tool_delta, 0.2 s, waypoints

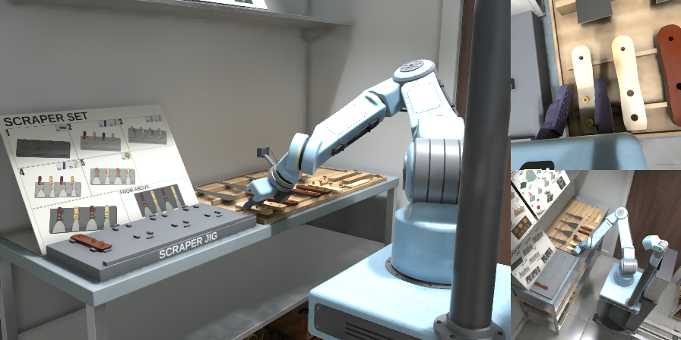R 7 330 1209, -55 71 45, 65 1 76, 32. Base. Camera 363, 0 20 98, 100 0 0

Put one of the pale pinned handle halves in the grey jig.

R498499501
